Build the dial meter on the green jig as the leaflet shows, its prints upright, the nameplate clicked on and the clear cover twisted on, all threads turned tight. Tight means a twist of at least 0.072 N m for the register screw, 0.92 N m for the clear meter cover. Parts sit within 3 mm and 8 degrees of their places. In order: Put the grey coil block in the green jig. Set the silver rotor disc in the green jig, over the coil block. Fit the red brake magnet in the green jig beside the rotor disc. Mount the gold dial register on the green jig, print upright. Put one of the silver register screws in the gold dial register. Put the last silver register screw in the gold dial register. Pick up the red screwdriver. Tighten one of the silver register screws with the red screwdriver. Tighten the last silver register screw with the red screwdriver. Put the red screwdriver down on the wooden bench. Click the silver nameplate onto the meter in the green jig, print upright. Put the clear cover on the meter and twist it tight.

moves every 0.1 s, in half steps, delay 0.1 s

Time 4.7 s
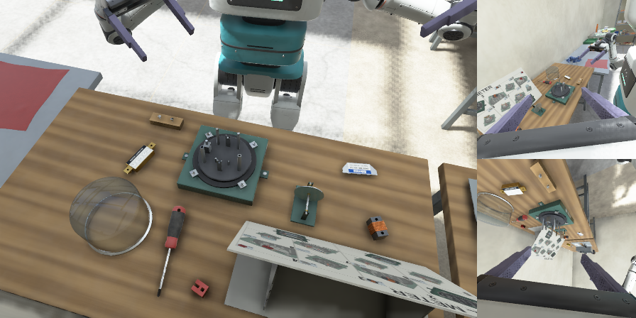C556 R460612405562544435574495568128e400649477 L580582393416542466463501593128e655619446

hold
B504500499
B515500497
B529500493
B543500490
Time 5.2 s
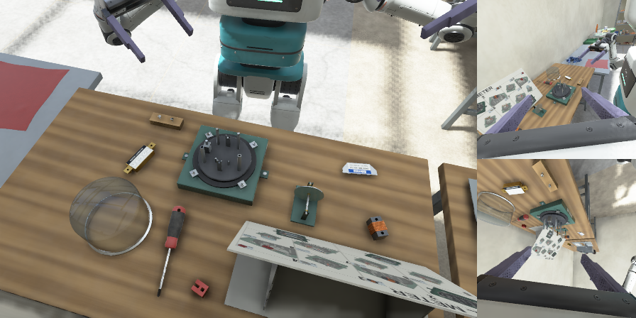C556 R459611400562544434574495567128e399649473 L579581386416542466463502593128e654619439

B553499488
B559499487
B560499486
B557499486
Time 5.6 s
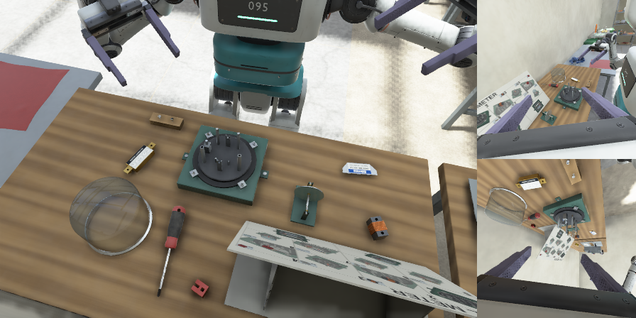C556 R451612378559544432577495564128e394649453 L571582359415542470467501594128e648619409

B550499488
B540500490
B528500493
B513500497
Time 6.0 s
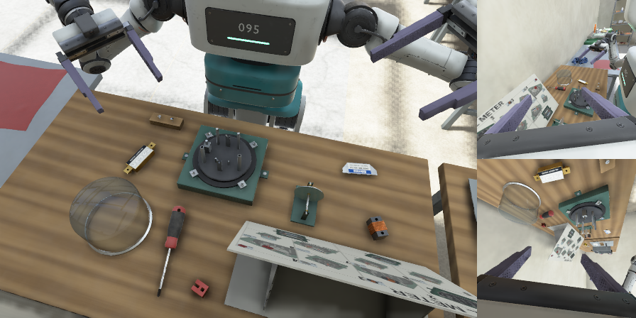C556 R445612362557544431579495561128e390649439 L564582339414543473470501596128e642619387

hold
hold
hold
hold
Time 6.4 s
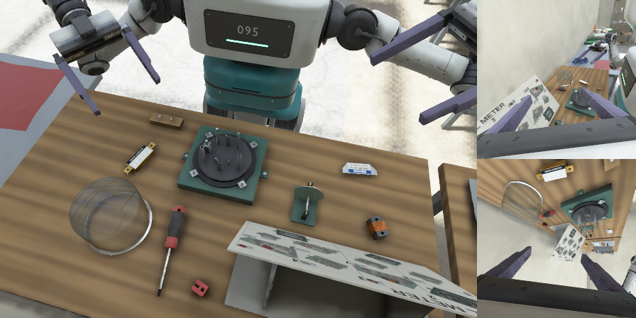C556 R445612362557544430579495561128e390649439 L564582340414542473470501595128e642619387

hold
hold
R498496493510496503500 L510514487497500500460
R494492485519492505500 L518528474493498499460
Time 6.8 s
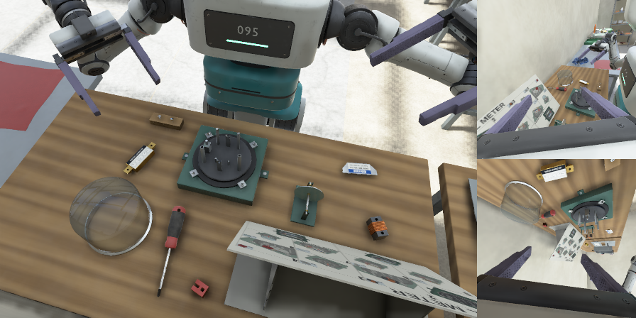C556 R445611361558546432578494562128e388646438 L564583338414542472470502595128e642621386

R492492481523492506500 L523534467493498499460
R492492484525492507500 L522532469493498499460
R491492485525492507500 L522534469494498498478
R488494486523492506500e478420483 L523534467494498498500
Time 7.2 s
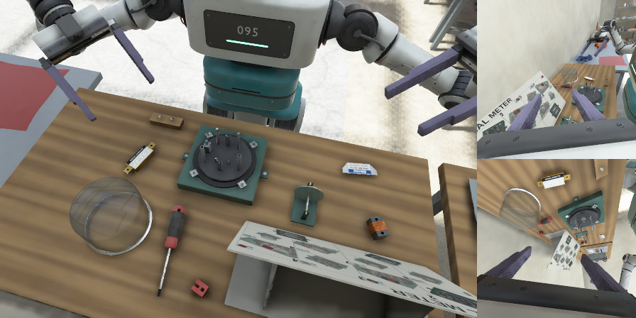C556 R443610358559561447574486565128e378625437 L569590331414541469469508595074e639629385

R488494486523492506500e492450453 L525534466491498498500
R487498487529492508500 L527540460490496497500
R486500486534490512500 L530546455490496497500
R484500488536490513500 L534548453491496498500
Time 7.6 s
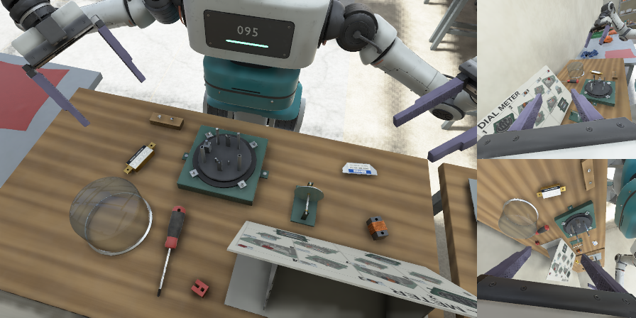C556 R440609355558574466571475566128e379616422 L575599323416540464467515593074e635637385

R480504487536496516500e521462419 L538562446487496497500
R473510486539510521500e515450446 L545580436482494496500
R468516485531530525500e505440478 L540600443492498484500
R466522485519548528500e491444518 L530616462510502467500e499504504
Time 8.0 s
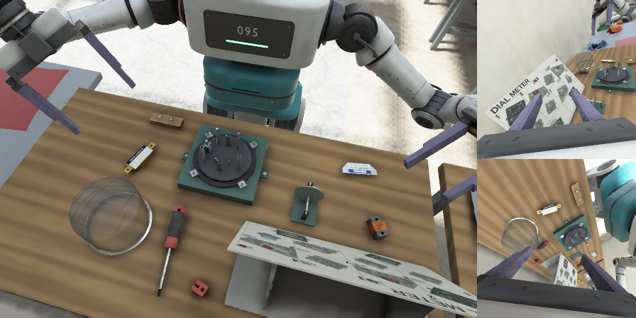C556 R435611352544588485580469552128e382606409 L584616310418540459466524591074e631645387

R462530490508560529500e485450542 L514626488527508450500e533452506
R461534492502564527500e486466540 L501634508540510437500e547420502
R463540496497564523500 L498628522544510435500e543406494
R462544500495562522500 L500614523538508443500e518430474
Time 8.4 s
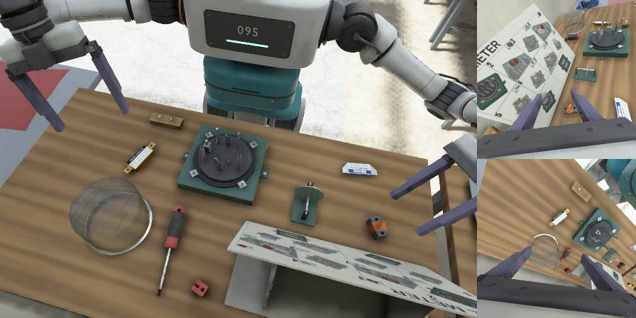C556 R426618350516595473599486509128e379598417 L585644311442579480481511598074e638632386

R463544504492558519500 L504588518528506456500e501462470
R468540505489552517500 L504560511516504474500e499476482
R475532506490540513500 L503536505509500489500e504484495
R483522505494528508500 L502520501502500497500
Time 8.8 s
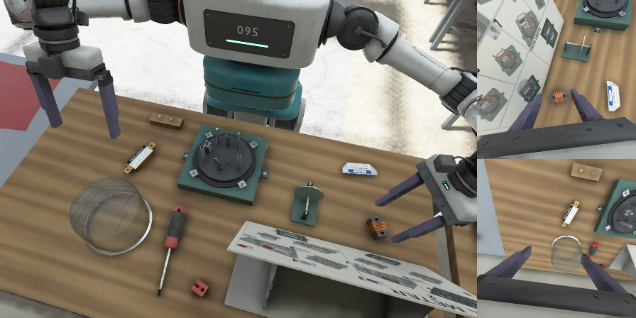C556 R419627351491593465596498471128e378599421 L586659313461592494485500599074e638625382

R490512503496516505500 L498508499
R494506501498508503500 L498502499
R497504500499504502500 L500500500
hold
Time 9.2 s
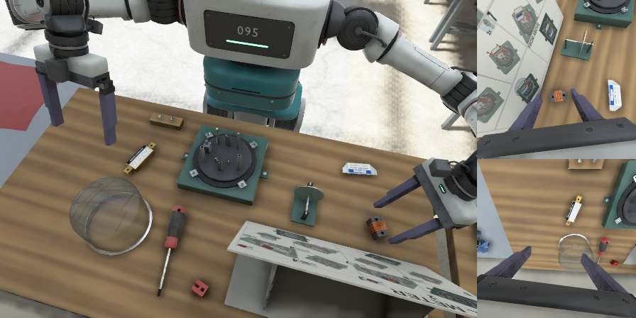C556 R418629351486592464593500463128e378600421 L586660313461592494486500599074e639625382

hold
hold
L499514502
L498528503
L498536503
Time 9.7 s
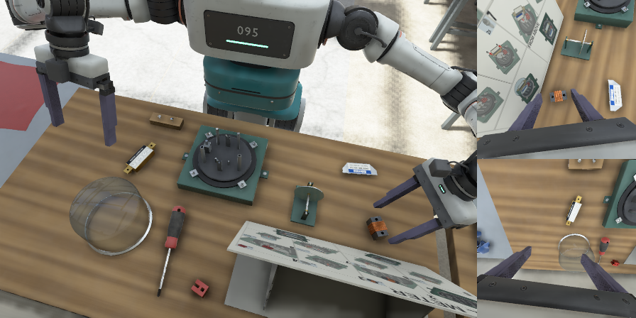C556 R418629351486592464593500463128e378600421 L586662314461592494486500599074e639626383

L499540502
L499534502
L499524502
L500514500
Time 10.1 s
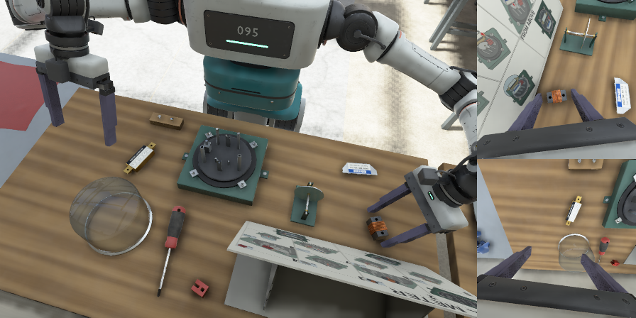C556 R418629351486592464593500463128e378600421 L585670314461592494486500599074e639627385

L500508500
hold
hold
L500500500500498500460
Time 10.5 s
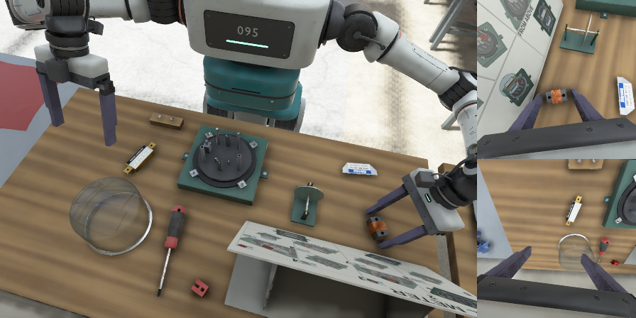C556 R418629351486592464593500463128e378600421 L585671314461592494486500599074e639628385

L500500500500498500460
L500500500500500500460
hold
hold
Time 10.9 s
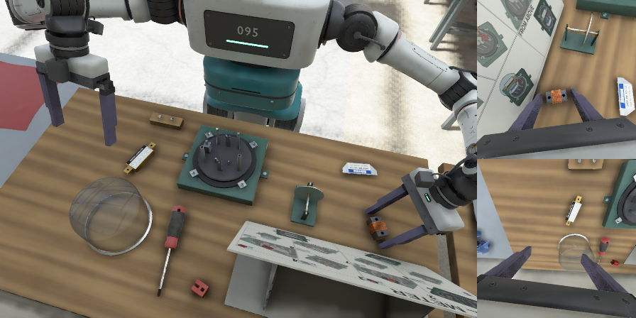C556 R418629351486592464593500463128e378600421 L585671314461592494485500599066e639628386

L500500500500500500460
L500500500500500500490
L500500500500500500490
L500500500500500500490
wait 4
L500482500
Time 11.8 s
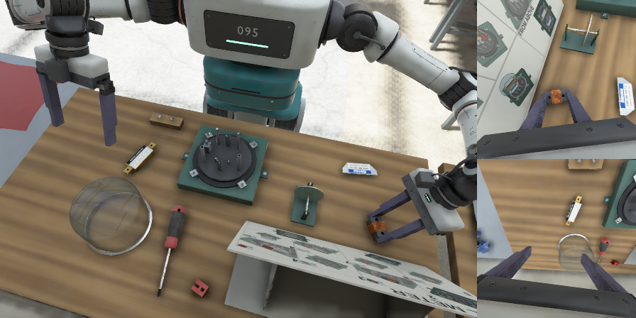C556 R418629351486592464593500463128e378600421 L585671314460592494485500599048e639628385

L500458500501496498500
L497424500500486497500
L486404504501476496500
L455414518501470496500
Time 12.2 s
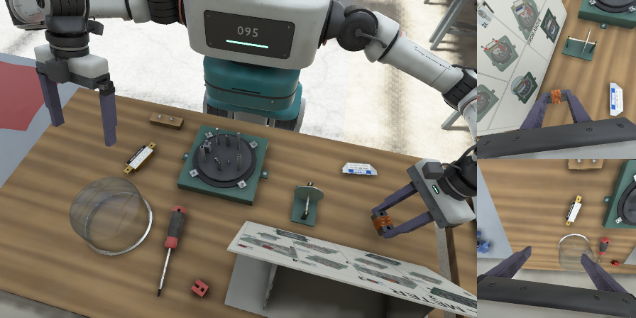C556 R418629351486592464593500463128e378600421 L584657314463593491475500597048e640623383

L421440532502468497500
L399462540502468497500e480502461
L394472544501470498500e472506452
L393476545502470501500e465494441
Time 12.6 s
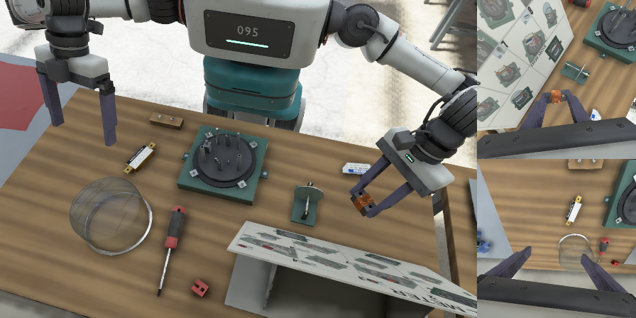C556 R418629351486592464593500463128e378600421 L565647323470594483453501588048e635623374

L393478545502470501500e454484430
L393478545502470501500e444472422
L391476547502470501500e435452418
L393476545499470502500e422436418
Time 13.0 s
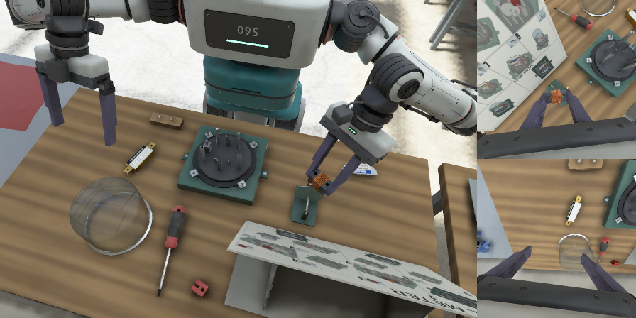C556 R418629351486592464593500463128e378600421 L541643333475594478435501576048e622617357

L391476544499470502500e411420422
Re500500503 L393476545500470503500e397410431
L393474545500470503500e385404445
L393474545499470504500e376400463
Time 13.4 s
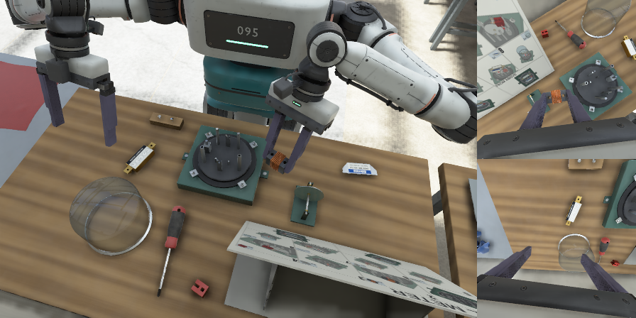C556 R418629351486592464593500463128e378600421 L518638342481594471419502559048e600598342

L393476545498470503500e365410477
L394484546496468505500e363414496
L400496543496468505500e370430509
L435536527496470505500e404476508
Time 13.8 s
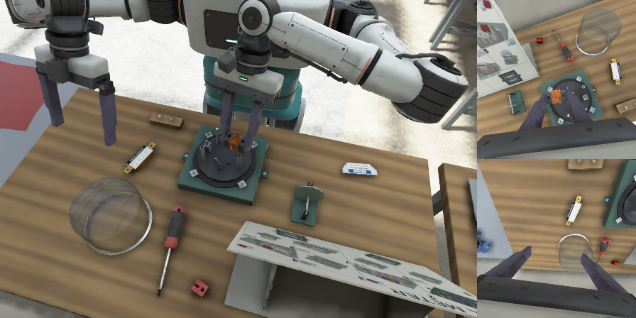C556 R418629351486592464593500463128e378599421 L495635352487593465408502538048e570579340

L470572512496472505500e443518498
L493576502498482506500e475532493
L500562500499492504500
L500544500
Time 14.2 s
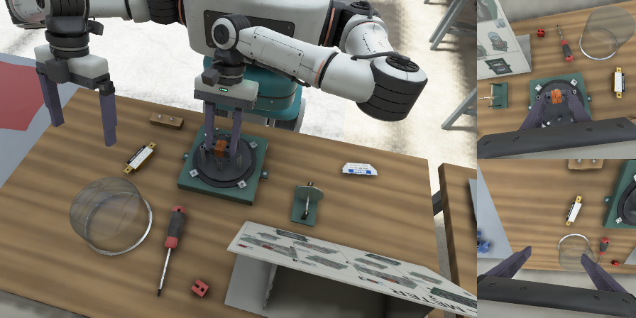C556 R418629351486592464593500463128e378599421 L492650353490591461403500525048e562584339

L499532502
L499518502
L500508500
hold
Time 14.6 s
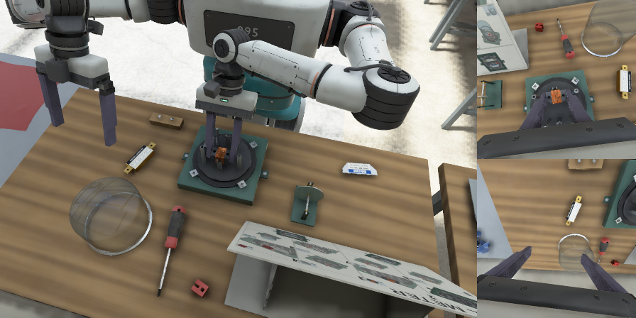C556 R418629351486592464593500463128e378599421 L491655353490592461403500525048e561587339

hold
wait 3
L502500501
L502502504
L503506505
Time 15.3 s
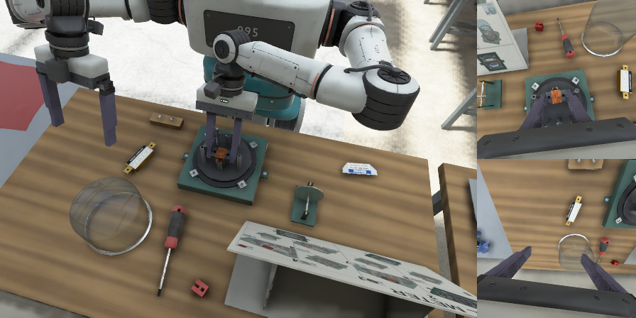C556 R418629351486592464593500463128e378599421 L492655354490592461403500525048e561587338

L502508504
L502508501
L500508500
L500508500
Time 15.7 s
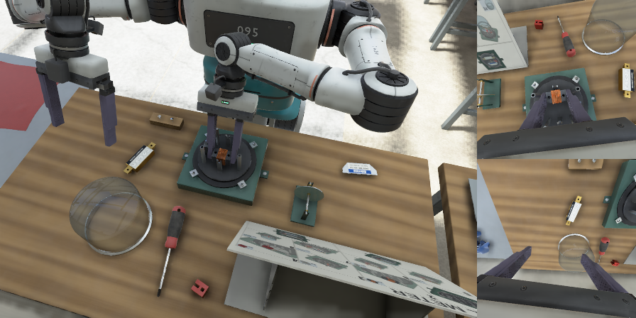C556 R418629351486592464593500463128e378599421 L492657354490592461403500525048e561588338

L500508500
L500508500
L500508500
L500508500
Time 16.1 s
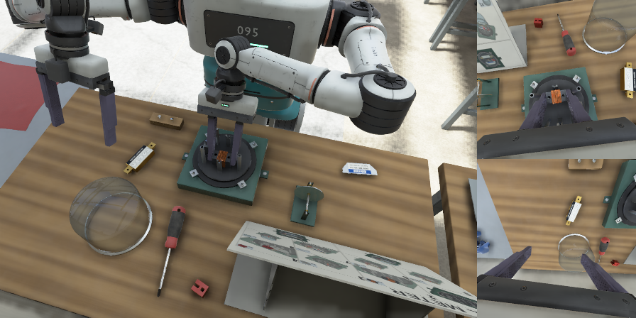C556 R418629351486592464593500463128e378599421 L492659354490592461403500525048e561589338

L500508503
L500506503
hold
L500504500501500498500
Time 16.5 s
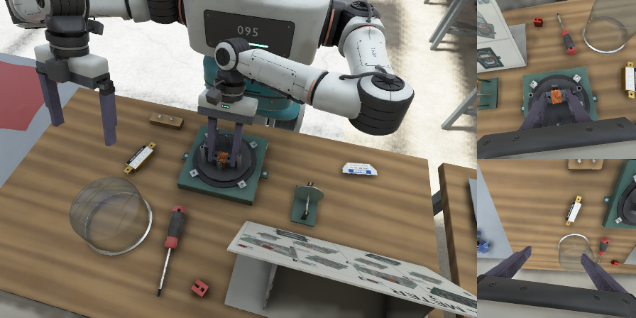C556 R418629351486592464593500463128e378599421 L492660354490591461403500525048e560589338

hold
hold
L500498500500500500500
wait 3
L500500500500500500510
L500500500500500500508
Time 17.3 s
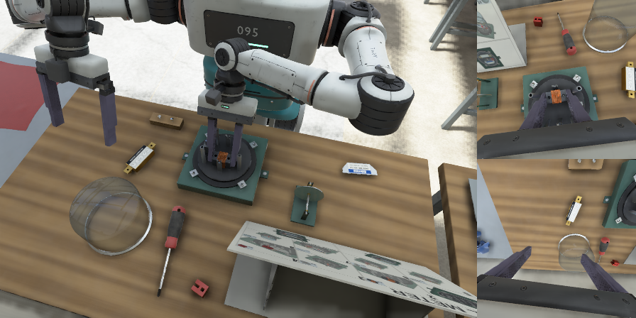C556 R418629351486592464593500463128e378599421 L492660354490592461403500525048e560589338

hold
hold
hold
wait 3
L500484500
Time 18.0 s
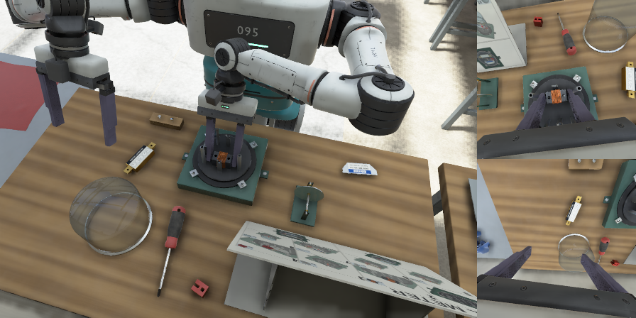C556 R418629351486592464593500463128e378599421 L492660354490592461403500525056e560589338

L500464503
L500440503501502498500
L500418500502508497500
L500398500507528495500
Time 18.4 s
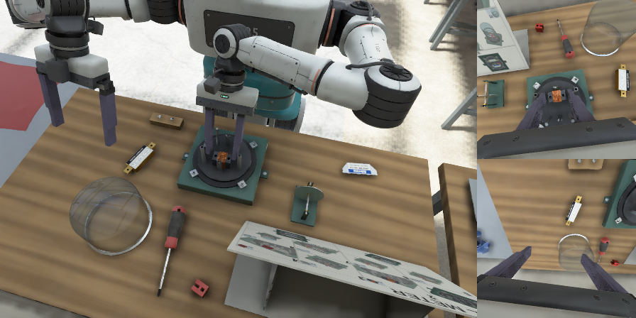C556 R418629351486592464593500463128e378599421 L492648354490592462404501527056e562583339

L506390499508546493500
L536404487509560492500
L567430474509566492500
L592464461508564496500
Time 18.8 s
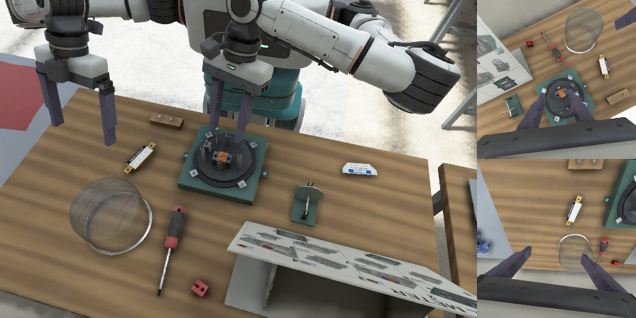C556 R418629351486592464593500463128e378599422 L499627352482595474423502564056e579580340

L606490454507558498478
L611502453504556498500
L610502455503556500500
L610502455502556501500
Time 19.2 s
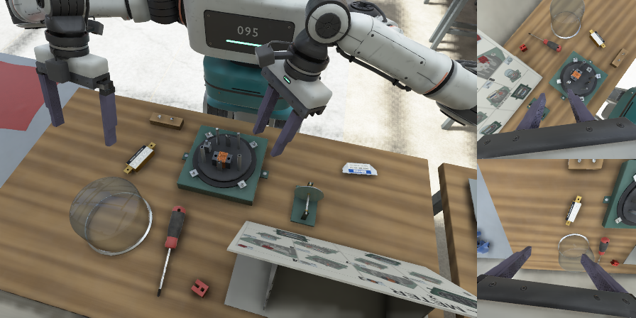C556 R418629351486592464593500463128e378599422 L523626342473596488457499590035e609593347

L609506453500556503500
L596528459499560504500
L579552468499564507500
L546572483498558509500
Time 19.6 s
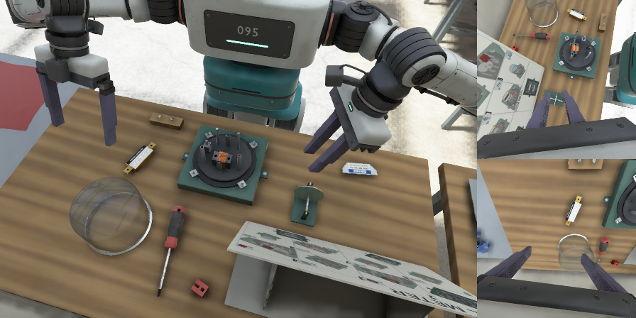C556 R418629351486592464593500463128e378599422 L544632333466594502501498600034e627604359

L515580497497544508500
L499566502496526505500
L497544500499512502500
L500524500
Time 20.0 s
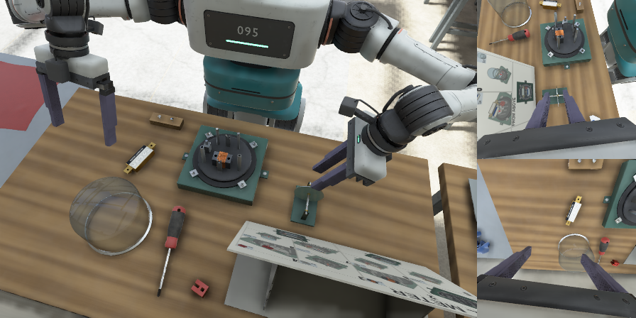C556 R418629351486592464593500463128e378599422 L545645333463593509523500597034e630610364

L500512500498502499500e506496505
L500506500
L500500500500500500500
hold
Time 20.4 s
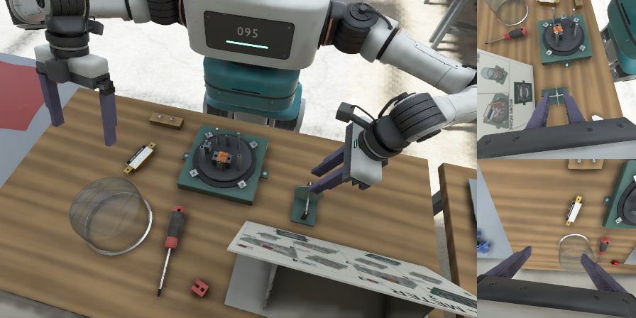C556 R418629351486592464593500463128e378600421 L546647333464593509524500597034e631609364

L500500500
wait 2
L497514500
L495528503500502500500
L496540502
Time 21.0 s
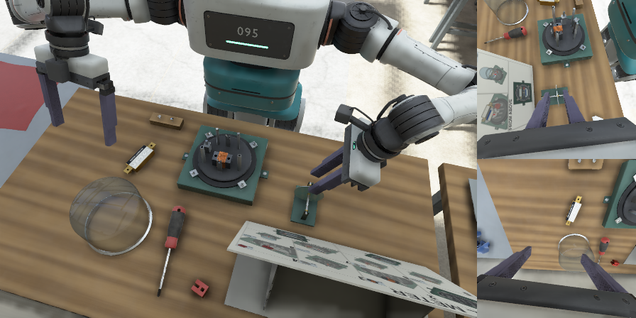C556 R418629351486592464593500463128e378600421 L545650333464593509524500597034e631610364

L497546500
L500538500
L500524500
L500514500
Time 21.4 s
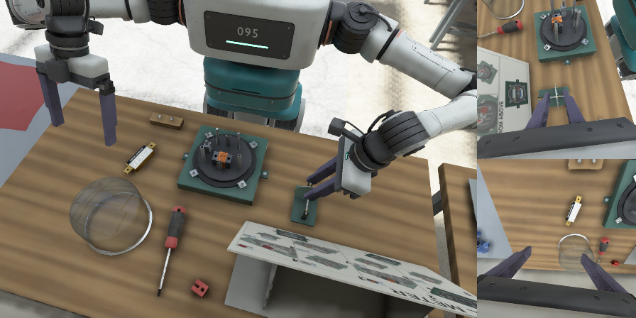C556 R418629351486592464593500463128e378600421 L545658333464593509525500597034e631612366

L500508500
L500504500
hold
hold
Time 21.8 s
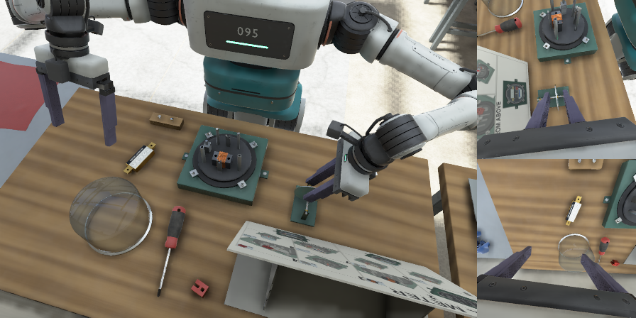C556 R418629351486592464593500463128e378600421 L545659333464593509525500597034e631613366

L500500500500500500466
hold
hold
hold
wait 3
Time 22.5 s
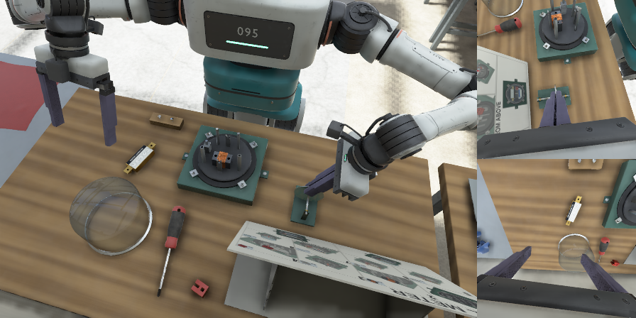C556 R418629351486592464593500463128e378600421 L545659333464593509525500597001e631613366

hold
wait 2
L500480500
L496458502
L473442514
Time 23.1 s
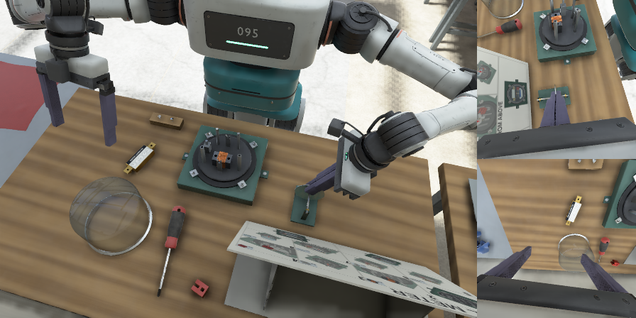C556 R418629351486592464593500463128e378600421 L544655333464593509525500597000e631612365

L445440531
L416454545
L396472558
L387480561
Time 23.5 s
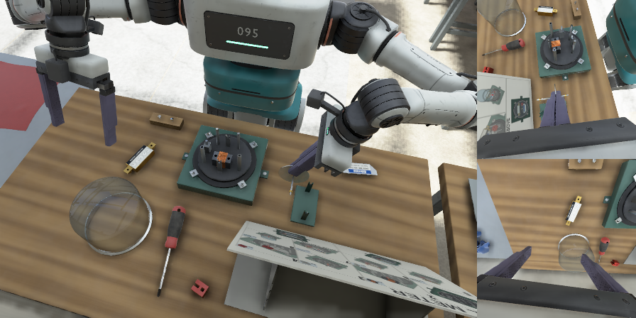C556 R418629351486592464593500463128e378600421 L528645342464593509525500597000e620610353

L387480561e407480437
L387480561
L392480559
L404490554
